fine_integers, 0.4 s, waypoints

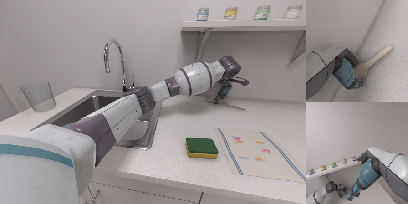R 826 -104 637, 6 86 -50, 89 18 41, 119, tips 21 -14 152, 30 130 154, 6 130 155. L 968 405 192, -1 22 -98, -98 -20 -3, 55, tips 20 -17 153, 30 -93 154, 6 -92 154. Camera 228 74 523, 51 73 -45, 82 -57 0
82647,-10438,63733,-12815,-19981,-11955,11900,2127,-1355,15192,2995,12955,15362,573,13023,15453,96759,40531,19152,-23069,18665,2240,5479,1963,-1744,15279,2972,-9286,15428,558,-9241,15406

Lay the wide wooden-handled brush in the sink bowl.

82745,-10377,63691,-12820,-19978,-11946,11900,2124,-1353,15192,2996,12954,15362,572,13023,15453,92101,40173,23659,-23177,18444,2127,3778,2187,-3326,15105,2979,-8310,15302,568,-8785,15307
